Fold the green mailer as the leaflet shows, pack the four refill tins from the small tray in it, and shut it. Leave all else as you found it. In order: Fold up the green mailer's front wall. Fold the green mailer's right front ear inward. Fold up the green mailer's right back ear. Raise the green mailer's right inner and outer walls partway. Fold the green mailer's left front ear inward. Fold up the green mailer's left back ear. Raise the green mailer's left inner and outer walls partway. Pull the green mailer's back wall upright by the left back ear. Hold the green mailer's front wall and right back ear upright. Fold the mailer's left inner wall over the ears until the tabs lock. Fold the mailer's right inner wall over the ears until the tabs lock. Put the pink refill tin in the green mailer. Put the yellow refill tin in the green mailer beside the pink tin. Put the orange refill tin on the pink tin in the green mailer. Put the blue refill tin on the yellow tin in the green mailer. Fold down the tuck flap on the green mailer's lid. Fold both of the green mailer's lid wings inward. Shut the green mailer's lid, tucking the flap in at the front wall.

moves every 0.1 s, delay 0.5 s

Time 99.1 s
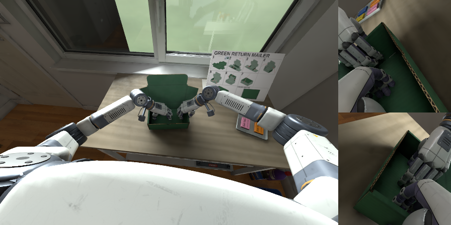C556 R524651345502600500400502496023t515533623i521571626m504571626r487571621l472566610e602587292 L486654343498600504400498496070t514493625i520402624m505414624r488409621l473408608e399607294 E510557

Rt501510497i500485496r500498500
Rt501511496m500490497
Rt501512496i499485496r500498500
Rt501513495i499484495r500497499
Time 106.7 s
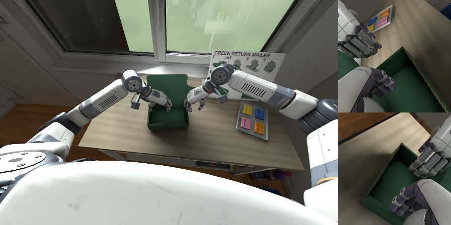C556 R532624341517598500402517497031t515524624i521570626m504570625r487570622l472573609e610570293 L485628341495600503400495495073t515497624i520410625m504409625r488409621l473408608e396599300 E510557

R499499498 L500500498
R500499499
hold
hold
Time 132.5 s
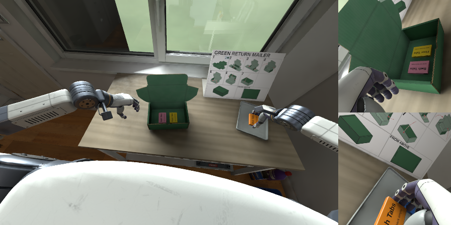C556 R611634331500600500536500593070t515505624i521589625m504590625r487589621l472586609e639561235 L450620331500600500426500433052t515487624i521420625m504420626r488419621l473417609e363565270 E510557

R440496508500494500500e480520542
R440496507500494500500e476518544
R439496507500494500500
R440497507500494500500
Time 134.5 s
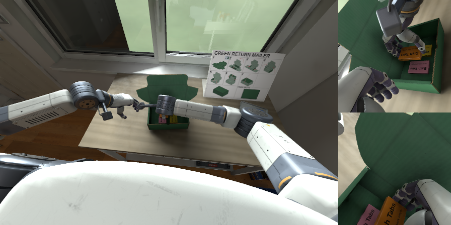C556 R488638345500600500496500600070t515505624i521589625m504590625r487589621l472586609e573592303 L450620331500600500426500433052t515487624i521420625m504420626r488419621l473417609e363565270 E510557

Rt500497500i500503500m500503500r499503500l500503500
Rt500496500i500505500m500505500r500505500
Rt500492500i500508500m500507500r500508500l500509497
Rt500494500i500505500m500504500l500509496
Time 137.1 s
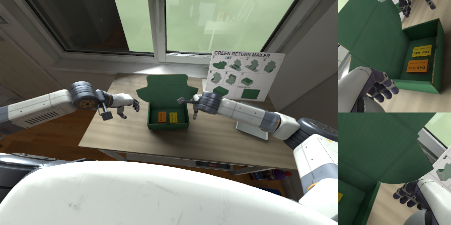C556 R536630344499600500511500599088t515495624i521598625m504598625r487598621l473596606e611585285 L450620331500600500426500433052t515487624i521420625m504420626r488419621l473417609e363565270 E510557

R562503505500505500500e517484471
R562502505500506500500e514485474
R561502504500506500500e511486477
R562502505500506499500
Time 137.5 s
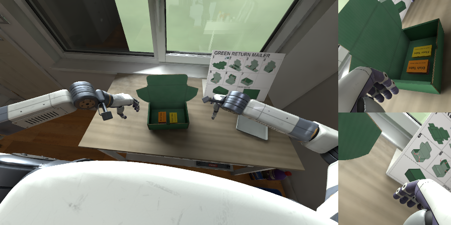C556 R562631345499600500519500598088t515495624i521598625m504598625r487598621l473596606e625578270 L450620331500600500426500433052t515487624i521420625m504420626r488419621l473417609e362565270 E510557

R562502505500505499500
R562503505500505500500
R562503505501506500500
R561503505501506500500
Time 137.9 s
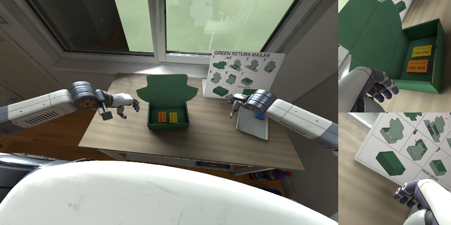C556 R589632347499600500527500596088t515495624i521598625m504598625r487598621l473596606e633571257 L450620331500600500426500433052t515487624i521420625m504420626r488419621l473417609e362565270 E510557

R559506504500506500500
R552511504500505499500
R534520503e498504506
R514525501e497507507
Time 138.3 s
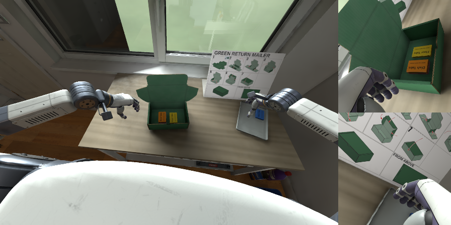C556 R615633350499600500534501594088t515495624i521598625m504598625r487598621l473596606e636567250 L450620331500600500426500433052t515487624i521420625m504420626r488419621l473417609e363565270 E510557

R502518500e498505504
R500507500500501500500
R500501500
hold
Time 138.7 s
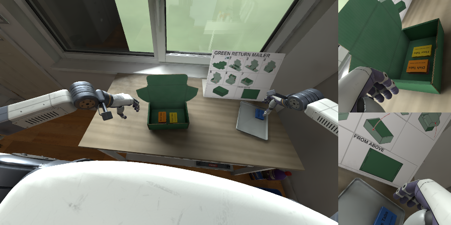C556 R640636352499600500542500591088t515495624i521598625m504598625r487598621l473596606e636567249 L450620331500600500426500433052t515487624i521420625m504420626r488419621l473417609e363565271 E510557

hold
hold
R500507500
R500514501
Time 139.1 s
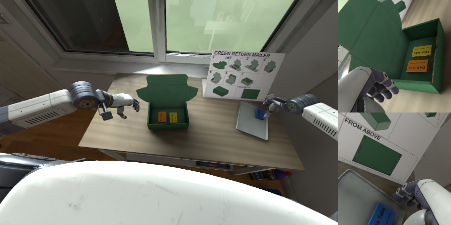C556 R644643352499600500543500591088t515495624i521598625m504598625r487598621l473596606e635569251 L450620331500600500426500433052t515487624i521420625m504420626r488419621l473417609e363565270 E510557

R500520501
R500521501
R500519500
R500514500
R500507500
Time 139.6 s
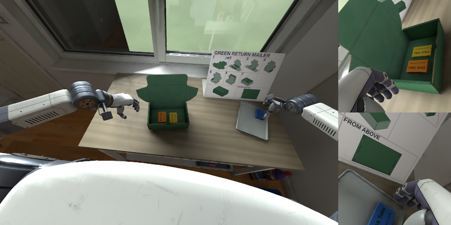C556 R644644352499600500543500590088t515495624i521598625m504598625r487598621l473596606e635569251 L450620331500600500426500433052t515487624i521420625m504420626r488419621l473417609e363565271 E510557

hold
hold
R500502500t500506500i500494500m500493500r500493500l500495502
Rt500512500i500488500m500487500r500487500
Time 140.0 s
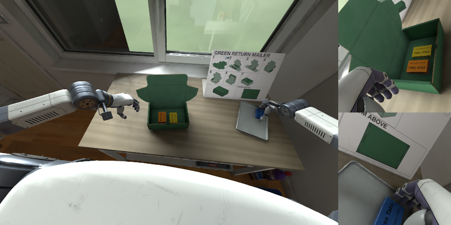C556 R644652352499600500543500590088t515495624i521598625m504598625r487598621l473596606e634573253 L450620331500600500426500433052t515487624i521420625m504420626r488419621l473417609e363565270 E510557

Rt500511500i500489500r500488500l500494502
Rt500502500i500499500m500498500r500496500l499498501
Rt500509501i499498501
Rt501516500i499494500m500500501r501498500
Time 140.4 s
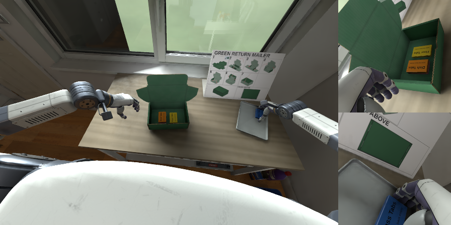C556 R644654353500600500543500590087t515495624i521598625m504598625r487598621l473596607e633574254 L450620331500600500426500433052t515487624i521420625m504420626r488419621l473417609e363565271 E510557

Rt500518500i500492500m500498500
R501498500t500517499i500490500m500495500l500499500
R500493500t500517499i500489500m500494500l500498500
R500485500
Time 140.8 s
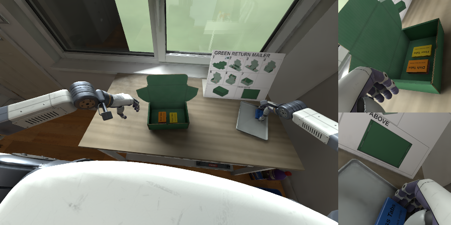C556 R644654353500600501543500590073t515502624i521590626m504590625r487588621l473587610e633574254 L450620331500600500426500433052t515487624i521420625m504420626r488419621l473417609e363565271 E510557

R500480500
R500485500
hold
hold
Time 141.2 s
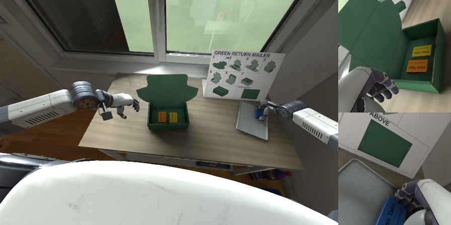C556 R644653352500600500543500590070t515505625i521590626m504590625r487589621l472587610e633573253 L450620331500600500426500433052t515487624i521420625m504420626r488419621l473417609e363565270 E510557

hold
R500489500
R497477500
R485471499500498500500
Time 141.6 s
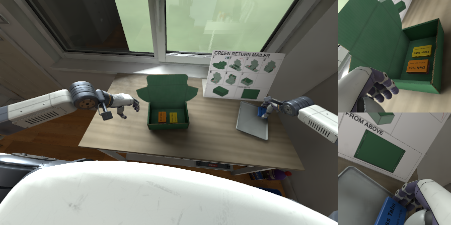C556 R644647353500600500543500590070t515504624i521589625m504590625r487589621l472587609e635571252 L450620331500600500426500433052t515487624i521420625m504420626r488419621l473417609e363565271 E510557

R469474498500496500500
R456482496500495500500
R446491495500495500500e501496499
R442496495500495500500
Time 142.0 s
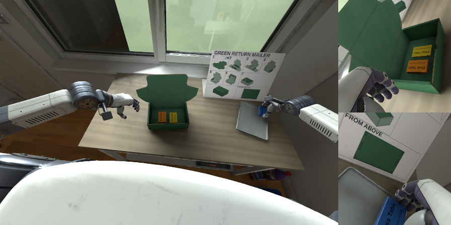C556 R644644352499600500543500590070t515504624i521589625m504590625r487589621l472587609e635570252 L450620331500600500426500433052t515487624i521420625m504420626r488419621l473417609e362565270 E510557

R442497496500494500500
R442498496499494501500t499518499
R441497496499494501500
R442496495500494500500
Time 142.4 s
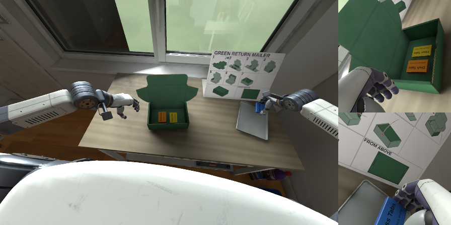C556 R629635351500600500538500593070t515504624i521589625m504590625r487589621l472587609e636567249 L450620331500600500426500433052t515487624i521420625m504420626r488419621l473417609e363565271 E510557

R441497495500494500500e492510519
R442497495500494500500e490510523
R441497496500494501500e487512526
R443496496499494501500e484514527
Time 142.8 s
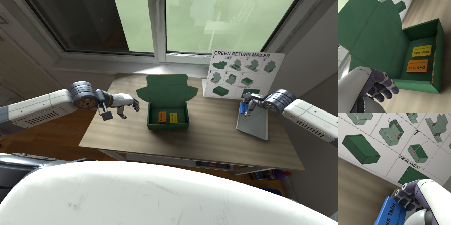C556 R605634349500600500530500595070t515504624i521589625m504590625r487589621l472587609e635569251 L450620331500600500426500433052t515487624i521420625m504420626r488419621l473417609e363565271 E510557

R442497496499494500500e481515530
R442497496500494500500e478515531
R441497497500494500500e474515533
R442497499500494500500e470514534
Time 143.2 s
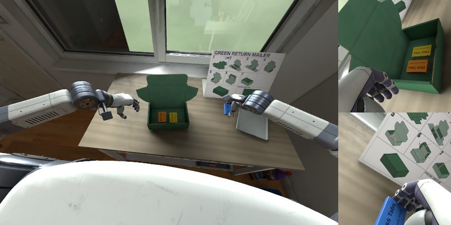C556 R580632347500600501522499598070t515504624i521589625m504590625r487589621l472587609e632573259 L450620331500600500426500433052t515487624i521420625m504420626r488419621l473417609e363565271 E510557

R442498500500494500500e467513534
R441498500500494500500e463513534
R442498501500494500500e461511533
R442498501500494500500e458509531
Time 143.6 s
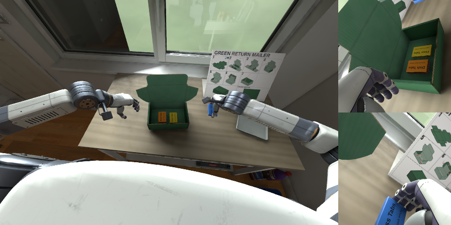C556 R555631345499600500513500599070t515504624i521589625m504590625r487589621l472587609e624579272 L450620331500600500426500433052t515487624i521420625m504420626r488419621l473417609e363565270 E510557

R445501502500494500500e458508526
R452516502500495500500e461512518
R463532502500497501500e469517508
R478541502500498501500
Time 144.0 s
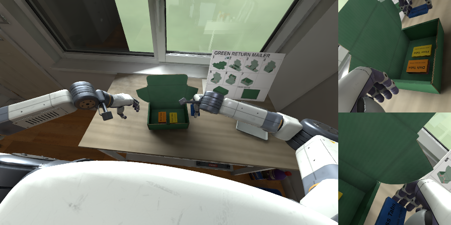C556 R531630345500600500505500600070t515504624i521589625m504590625r487589621l472587609e610585286 L450620331500600500426500433052t515487624i521420625m504420626r488419621l473417609e363565270 E510557

R490542502
R497535500
R500524500t500513500i500493500m500496500r500498500
R501513500t500505500i500498500m500499500r500499500
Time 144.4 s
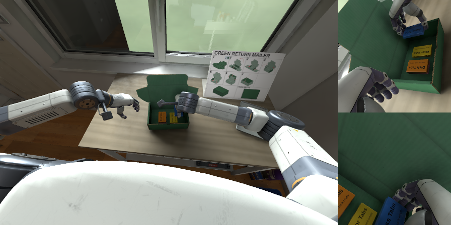C556 R509634345500600500497500600070t515504624i521589625m504590625r487589621l472587609e592589297 L450620331500600500426500433052t515487624i521420625m504420626r488419621l473417609e363565271 E510557

R501505500t500499500i500501500m500501500r500501500l500501500
Rt500497500i500503500m500503500r500503500
Rt500495500i500505500m500505500r500505500l501502500
Rt500492500i500508500m500507500r500508500l500508497
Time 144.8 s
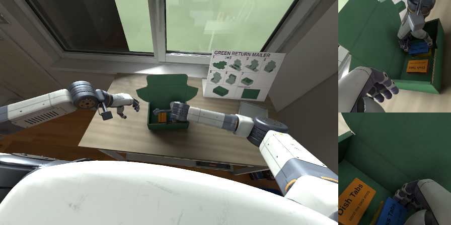C556 R504649346499600500496500600070t515504624i521589625m504590625r487589621l472587609e586596295 L450620331500600500426500433052t515487624i521420625m504420626r488419621l473417609e362565270 E510557

Rt500495500i500505500m500505500l500510496
hold
hold
hold
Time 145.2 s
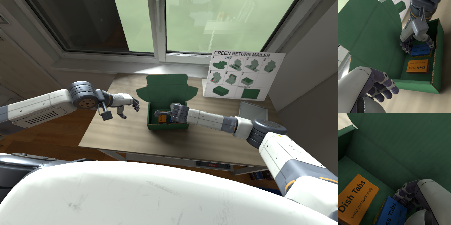C556 R504652346499600500496500600076t515501624i521592625m504592625r487591621l472588609e585598294 L450620331500600500426500433052t515487624i521420625m504420626r488419621l473417609e363565271 E510557

B500498505
B500493519
B501486536
B501483546
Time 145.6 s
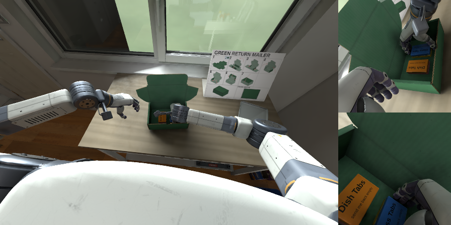C556 R504652346499600500496500600088t514495624i522598625m504598625r487598621l473596606e586598294 L450620331500600500426500433052t515487624i521420625m504420626r488419621l473417609e363565271 E510557

B500484542
B500489528
hold
hold
hold
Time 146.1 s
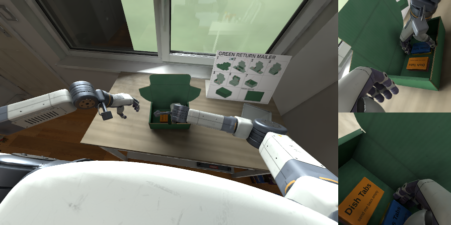C556 R505652346499600500496500600088t514495624i522598625m504598625r487598621l473596606e586598294 L450620331500600500426500433052t515487624i521420625m504420626r488419621l473417609e363565270 E510557

hold
hold
hold
hold
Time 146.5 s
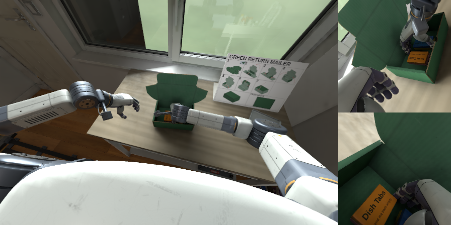C556 R504651346499600500496500600088t515495624i522598625m504598625r487598621l473596606e585598295 L450619331500600500426500433052t515487624i521420625m504420626r488419621l473417609e362565271 E510557

hold
hold
hold
R500488500 L506501505497492495500
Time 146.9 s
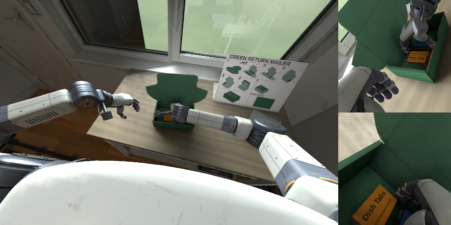C556 R504651346499600500496500600088t515495624i522598625m504598625r487598621l473596606e586598294 L450620331500600500426500433052t515487624i521420625m504420626r488419621l473417609e363565271 E510557

R500474499 L512502510494484489500
R500459499 L515503513493479486500
R499450498t500507500i499494500m500494500r500494500l500494502e503480513 L516503513492478485500
R499442496500501500500t500513500i499488500m500488500r500487500l500488503e501475516 L517503513492477484500
R499440494500502500500t500512500i500488500m500488500r500488500l499487502e498475516 L517504513492476484500
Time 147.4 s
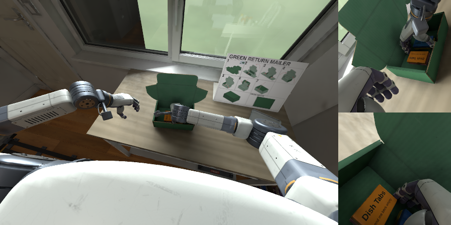C556 R504651346499600500496500600088t515495624i522598625m504598625r487598621l473596606e586598294 L450620331501600499427500432052t515487624i521420625m504420626r488419621l473417609e363565271 E510557

R499439492500503499500t500512500i500489500m500488500r500488500l499491500e495475516 L518506512492476485500
R500439491499503499500t500511500i500488500m500488500r500489500 L520508512492477485500
R501439495499504499500t500502500i500499500m500499500r500495500l500501499 L522514510493480487500
R502440501500504500500t501507500i500496500m500499500r500496500l500499499e495456518 L523520508494484489500
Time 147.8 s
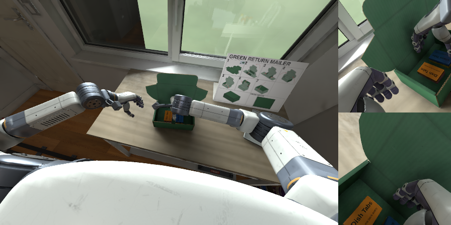C556 R504632345499600500496500600079t515500624i521594625m504594625r487594621l473591608e587592298 L457620336523597492451504413052t515487624i521420625m504420626r488419621l473417609e366576271 E510557

R505445515500504500500t500503500i500497500m500497500e503440517 L520523503497491494500
R510450528500505499500t500504500e502446512 L516522500
R513461538500504499500t500504500i500497500m500499500e499467506 L508514499500499500500
R512473541500503500500t501511498i500494499m500498499e499480503
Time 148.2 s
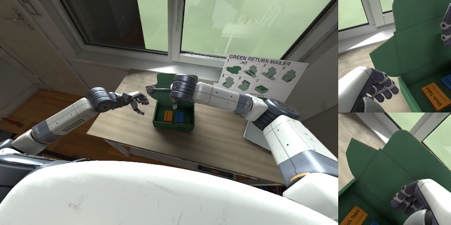C556 R504607342499600500500500600048t515515624i521578626m504578625r487578621l473579610e585582304 L466623342547588493484500401052t515487624i521420625m504420626r488419621l473417609e373592270 E510557

R508487527t500499500i501500500m500499500e500492501 L500501500
R503496510t500496500i500502500e500499500
R500500501
hold
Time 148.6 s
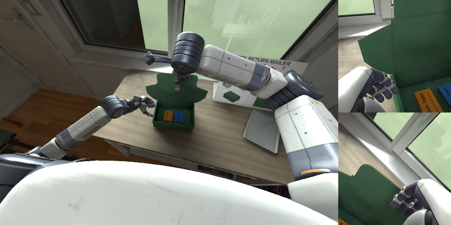C556 R507587348500600501506499600043t515518624i521576626m504577625r487576622l473578609e585562311 L474631343554584495496497400052t515487624i521420625m504420626r488419621l473417609e383606268 E510557

hold
hold
L499500501
R500501500 L499499501
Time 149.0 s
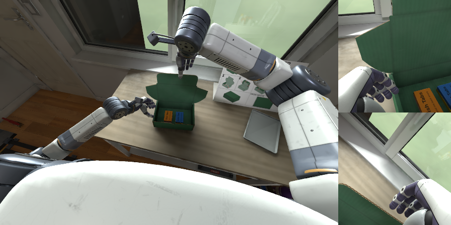C556 R510580359500600500509500600040t515520624i521575625m504575625r487576622l473578609e584557311 L474633343554584495496497400052t515487624i521420625m504420626r488419621l473417609e384607268 E510557

hold
hold
hold
R500501503
R501504510
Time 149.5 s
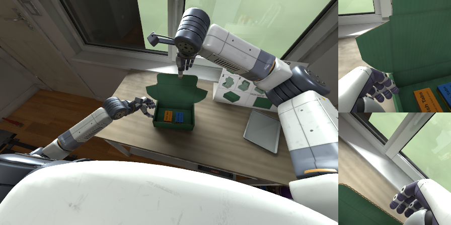C556 R510580359500600501509499600042t515519624i521575625m504575625r487576622l473578609e584557311 L474633343554584495496497400052t515487624i521420625m504420626r488419621l473417609e384607268 E510557

R502507515500501500500e498508500
R503507512e497510500
hold
hold
hold
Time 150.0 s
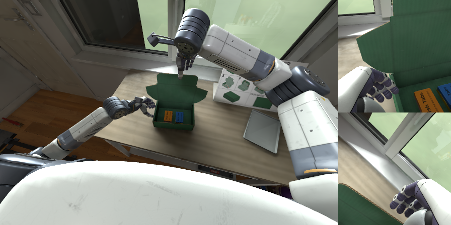C556 R510580359500600501509499600042t515519624i521575625m504575625r487576622l473578609e584557311 L474633343554584495496497400052t515487624i521420625m504420626r488419621l473417609e384607268 E510557

R500500500
R500501501t500505500i500494500m500494500r500494500l500494500 L500501500
R500506501499500500500t500503500i500499500m500499500 L500504500
R500511500t501513498i500494499m500497499r500494500l500495500 L500507500
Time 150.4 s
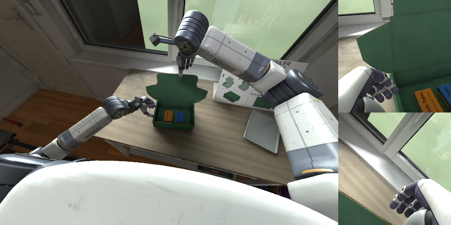C556 R511582364500600501510499600042t515519624i521575625m504575625r487576622l473578609e583560311 L474633343554584495496497400052t515487624i521420625m504420626r488419621l473417609e384607268 E510557

R500514500499500500500t500503500i500495500m500495500r500495500l500495500 L500509501
R501514500499500500500t499502500i500496500m500496500r500495500l500495500 L500509501500501500500
R501513500t499500501i500497500m500496500 L501510500
R500513500499500500500i500496500m500495500r500495500l500495500 L500510500
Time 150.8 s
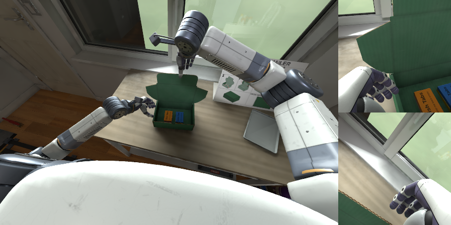C556 R511582364500600501510499600039t515520624i521574625m504574625r487574622l473576609e583560311 L474633343554584495496497400052t515487624i521420625m504420626r488419621l473417609e384607268 E510557

R500508500t500503500i500496500r500495500 L500507499
Rt500504500i500496500m500496500r500495500l500496500 L501507499t499499501
Rt500504500i500496500m500495500r500495500l500496500 Lt498499501
Rt500504500i500496500r500495500l500496500
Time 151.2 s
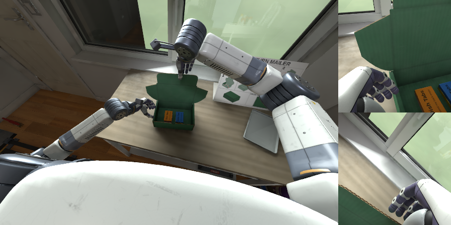C556 R511587364500600500510500600027t516527624i521568625m504569625r487567622l472569609e583563311 L474635344554584495496497400052t515487624i521420625m504420626r488419621l473417609e384607267 E510557

Rt500504500i500496500m500495500r500495500l500496500 Lt497499501
Rt500504500i500496500m500495500r500495500l500496500 Li499499500
Rt500504500i500496500m500495500r500495500l500496500 Lt496499500
Rt500504500i500495500m500495500l500496500
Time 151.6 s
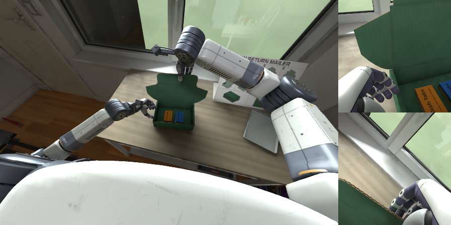C556 R511591364500600499510501600019t515529624i521563625m504563625r487561622l472563609e584565311 L474637344555584495495497400052t517487624i522420625m504420626r488419621l473417609e384608267 E510557

Rt500504500i500495500m500495500l500496500
Rt500499500i500495500 Lt495499500
Rt501511496i500495498m500498498r501497499l500497500 Li501500501
Rt502523491i499491495m500496497r501496498
